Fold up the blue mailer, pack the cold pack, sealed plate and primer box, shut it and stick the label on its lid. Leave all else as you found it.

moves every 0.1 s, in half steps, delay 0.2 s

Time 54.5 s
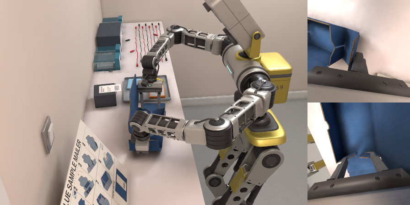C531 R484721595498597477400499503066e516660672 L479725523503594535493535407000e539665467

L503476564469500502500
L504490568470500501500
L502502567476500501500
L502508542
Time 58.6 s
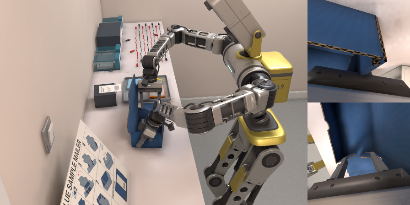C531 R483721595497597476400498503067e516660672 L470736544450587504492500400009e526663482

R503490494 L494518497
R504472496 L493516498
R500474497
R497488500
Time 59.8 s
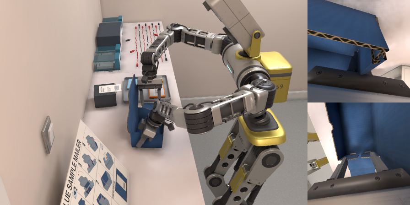C531 R484716596500598479400499494062e516658672 L470736544451587504492500400009e526662482

R491496555510434510500 L516508476498488504500
R493500554508432509500e516496523 L519508474500486503500
R494508555508432509500e516500523 L521510472500486503500
R493516554508432509500e515500519 L519510476500486503500
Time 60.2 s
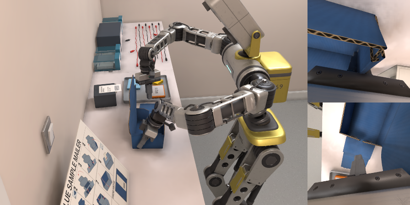C531 R482715609502599486415494447000e520658677 L472735542450587501498500400009e527662480

R494524552508432506500e514508517 L513516485
R493532551508432506500e514512517 L506520492
R495542547508432506500 L503522494
R497552544507436504500
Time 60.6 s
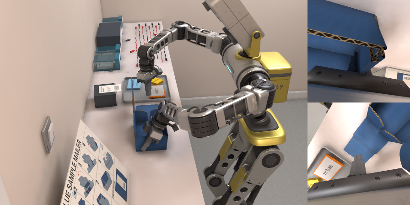C531 R481718620502600493452495412000e523658682 L475735538450587497507501400009e529663477

R496568537507446502500
R496580528504458502500
R498566513503476500500
R498542504
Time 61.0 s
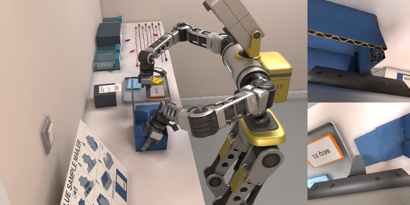C531 R480729630501600499496499400000e526663685 L475735538450587497507501400009e529663477

R499520499
hold
hold
R495506491500500500500
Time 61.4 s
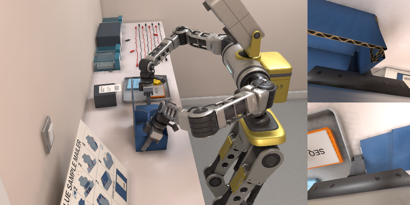C531 R480738632500600500507500400000e526666685 L475735538450587497507501400009e529663477

R492504486500498500500
R491504484
R493500487497500500500
R496488490492500500500
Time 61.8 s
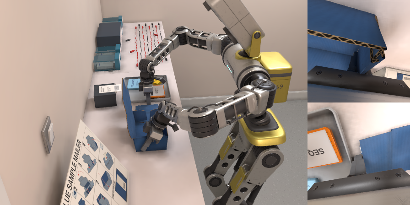C531 R480738631500600500508500400000e525667684 L475735538450587497507501400009e529663477

R499474487483500500500
R501458477473500498500
R501450466465500498500
R501456452460500496500
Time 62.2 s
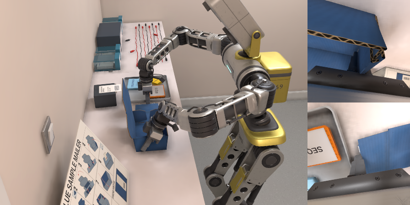C531 R479736630501600495508495400000e526666685 L475735538450587497507501400009e529663477

R502474443460500496500
R503510445459500497500
R501538460462500498500
R502544473469500496500e511530506
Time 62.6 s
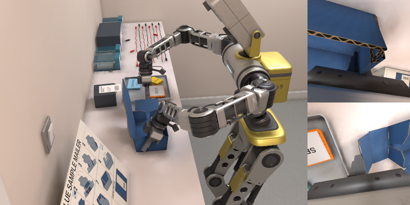C531 R480727623503595469508469405000e530667689 L475735537450587496508500400009e529663477

R502540476477500497500e501520499
R502538476e499518496
R503532477e490516490
R506516472513500496500e482500484
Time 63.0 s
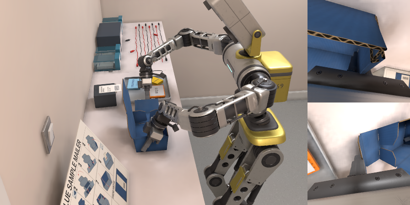C531 R480731618503585448507448415000e533672691 L475735537450587496508500400009e529663477

R505498468523500498500e468480475
R507480458527498496500e460468466
R507462449528498498500e457466461
R504450441528498501500
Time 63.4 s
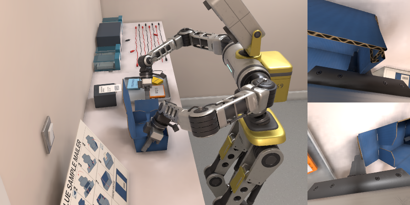C531 R480730616502588453507453412000e531670690 L475735537450587496508500400009e529663477

R503456445530500502500
R503462442531500501500
R503470436532500502500
R503484434528500504500
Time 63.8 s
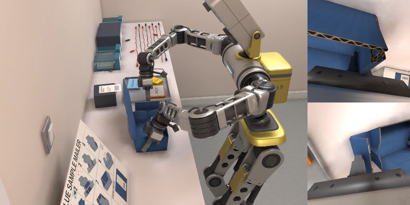C531 R481721606502596474508474404000e521662679 L475736536450587496508500400009e529663477

R503494436523500503500
R503500459514500500500
R499502484
hold
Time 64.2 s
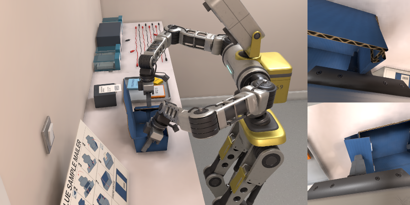C531 R482717592500600494508494400000e511656661 L475736537450587496507500400009e529663477

hold
hold
R497502500500500500540
R497502500500500500540
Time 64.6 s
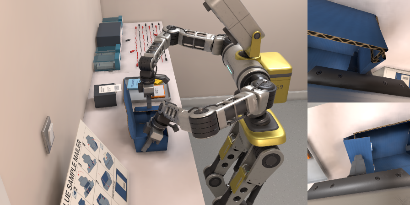C531 R482717590501600497508497400000e510656658 L475736537450587496507500400009e529663477

R497502500500500500540
R497502500500500500512
hold
hold
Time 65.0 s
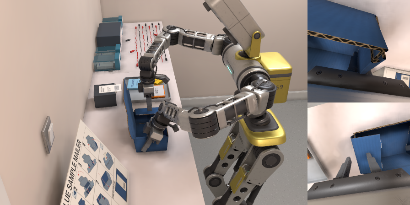C531 R482717590500600497508497400048e510656658 L475736537450587496507500400009e529663477

R490512498498502507500
R478528494494502520500
R471542492496502531500
R472548491503502535500
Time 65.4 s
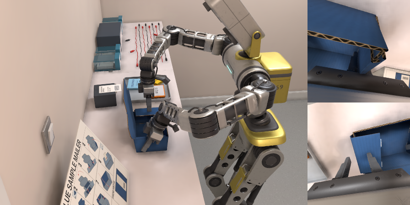C531 R481718590496600496508496400048e510656658 L475736537450587496507500400009e529663477

R472550494507502537500
R470554501505502537500
R469548505500502538500 L497516503
R471540508498500538500 L493506501
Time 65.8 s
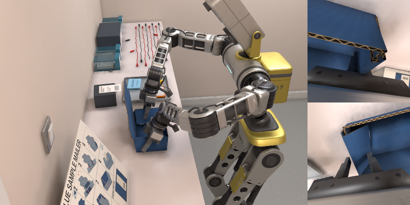C531 R475729588467594497507500400048e510659657 L475736537450587496507500400009e529663477

R479530509499500528500 L491502503500500503500
R487518507
R494510506 L494502500
R496510504501500501500
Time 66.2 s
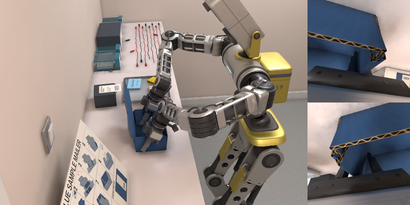C531 R471734589449586496507500400048e510662658 L475736537450587497507500400009e529663477

hold
hold
R497510506500502500460 L496502498500500503515
hold
hold
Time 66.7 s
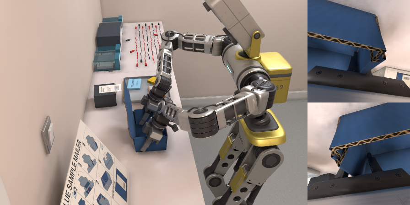C531 R471734589449586496508500400048e510663658 L475735537450587497507500400009e529663477

L499508499499500501500
R496508498500498503500 L497506500
hold
R496512498
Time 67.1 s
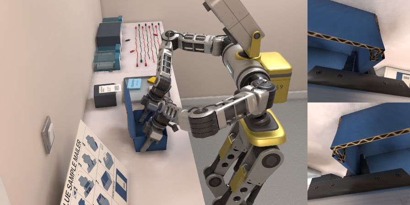C531 R471734590450586496506500400010e510663659 L474735537449586497507501400024e529663477

R497520500
R497530500
R497540500
R499546499
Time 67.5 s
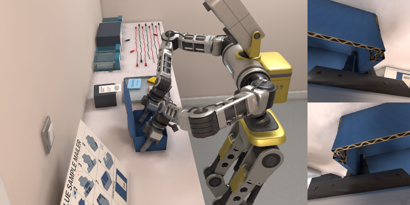C531 R471734590448586496507500400010e510663659 L474735537449586497507501400024e529663477

R499548499
R497548500
R497548500
hold
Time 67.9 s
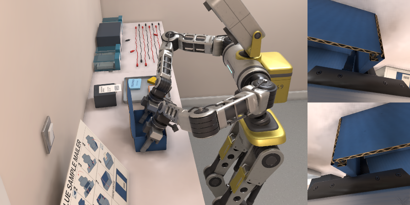C531 R471736590449586497506500400010e510664658 L474735537449586497507501400024e529663477

hold
hold
hold
R497546500500498503540 L496506498499500499528
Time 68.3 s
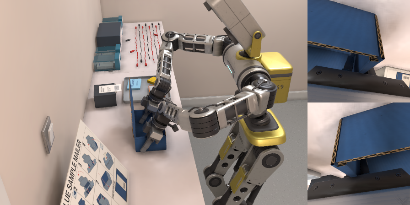C531 R471736590450587497507500400010e510664658 L475735537449586497507501400024e529663477

R497546500500498503540
R496546501500498503540
R494544503500500506540
R494544503501502507537
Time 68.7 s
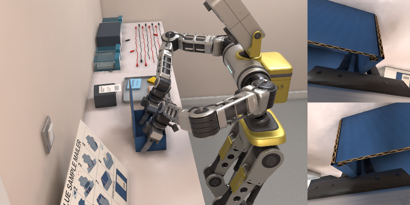C531 R471736590451587496507499400042e510664658 L475735537449586496507500400052e529663477

hold
R494540503 L497504500
R501512504504502502500 L506474500500500494500
R513468505504502496500 L518432502502500484500
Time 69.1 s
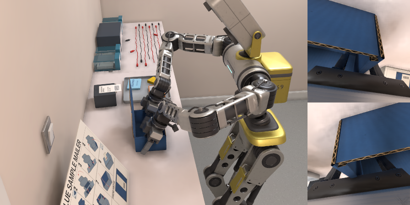C531 R471736589452587495508498400088e510664659 L475735537449586496507500400052e529663477

R520424503503502494500e506448506 L527400502505498479500
R524396502502502490500 L530392502509492475500
R524410511498516486500 L517408495521480469500
R521434525493536484500 L500428486532464464500
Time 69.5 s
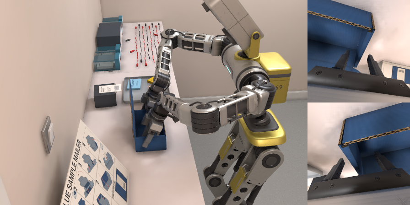C531 R474729590457590497507500400088e510659660 L478723537458591498508501400052e531656475

R519458534491552484500 L491438481539456463500
R516478537489562486500 L488440484541452464500
R512490539489566486500 L488442484541452464500
R512494539489568486500 L486442485541452464500e506496494
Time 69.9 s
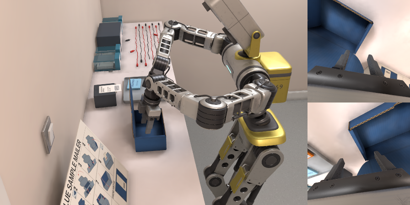C531 R479713595467594501483496402088e513651663 L479705535480597511533517407052e535651472

R513494540489568486500 L485440484539452466500
R513494540486566485500 L485438484539452466500
R513494543486568485500 L485438484541452464500
R510494546489568486500e520496533 L482436484541454464500
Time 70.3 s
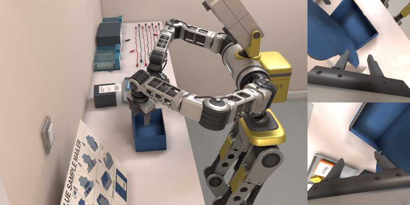C531 R482711604481598507432492427088e516651669 L476690531498592540573528438052e537650470

R506494558489568486500 L482436484539454466500
R500494569489570486500 L482436484539452466500
R489496585489558488500 L479434484541452464500
R479500594493540493500 L476434481539454466500
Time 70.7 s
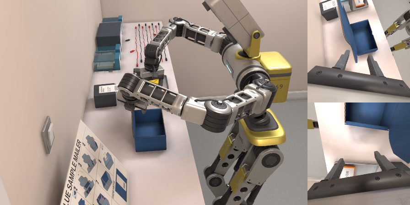C531 R484710614493600504407495465088e520651676 L473678528503578563593520471052e537651470

R470504600497522497500 L482454487528468477500
R465506599 L493482496513486490500
R462506599501502499500
R462506599501502499500
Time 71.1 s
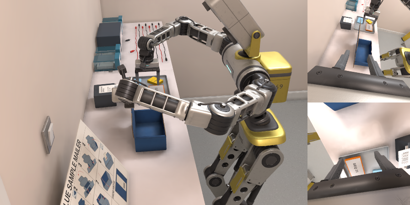C531 R479709636500600499400500498088e530655689 L468664524495558582600500506052e539652468

R462506599501504501500e518502516
R462506599501504501500e514502512
R461504598e504506504
R462508599500502500500e500504500
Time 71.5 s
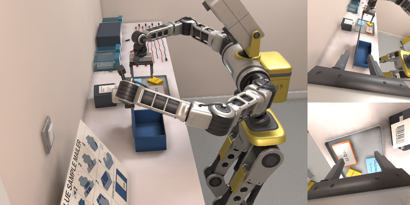C531 R472711655501600500400501500088e534656692 L468664524495557582600500507052e539652468

R462512597501504501500
R464520592501504501500
R473548570
R485580539
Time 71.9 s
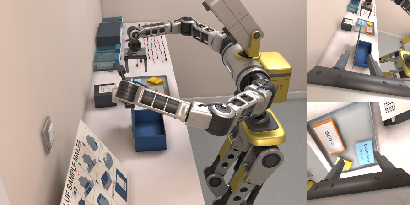C531 R463712677500600500400500502088e534657692 L468664524495557582600500507052e539653468

R494570514
hold
R499504499
hold
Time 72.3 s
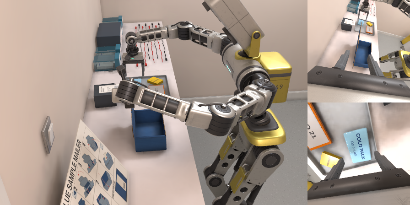C531 R460725687501600500400501503088e531662690 L468664524495557582600500507052e539653468

hold
hold
R501498499
R504498499 L503500500
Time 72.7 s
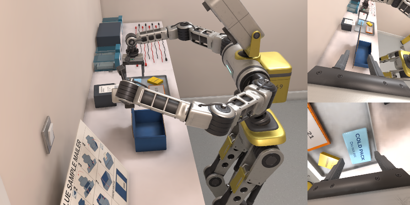C531 R459726687500600500400500503088e531662690 L468664524495557582600500507052e539653468

hold
hold
hold
R497508506500500500497
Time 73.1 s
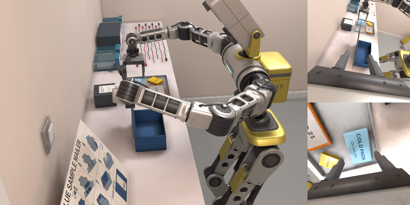C531 R460725687500600500400500502088e531662690 L469664524495557582600500506052e540653467

R497518511
R497532508500498500500
R498540504
R500540500
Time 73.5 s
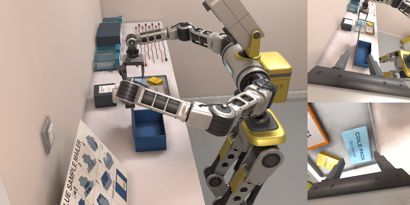C531 R460728688500600500400500502085e531663690 L469664524495557582600500507052e540653467

R501536499
R500524500
hold
hold
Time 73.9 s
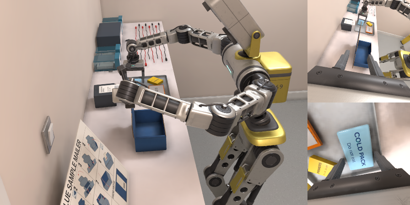C531 R460736688500600500400500502085e530666689 L469664524495557582600500507052e540653467

hold
R500500500500500500497
hold
R500500500500500500497
hold
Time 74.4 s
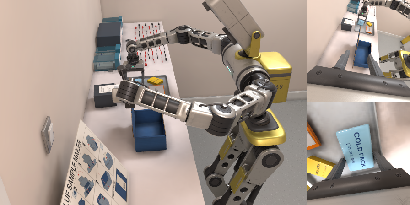C531 R459737689500600500400500502082e530667689 L469664524495557582600500507052e540653467

R500500500500500500497
hold
R500500500500500500497
hold
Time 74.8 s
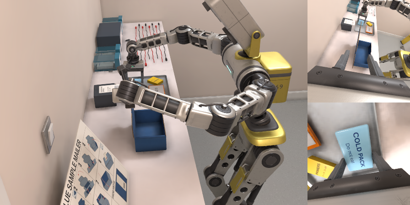C531 R459737689500600500400500502076e530667689 L469664524495557582600500507052e540653467

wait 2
R500476500
R501432499
R506408480
R517416451
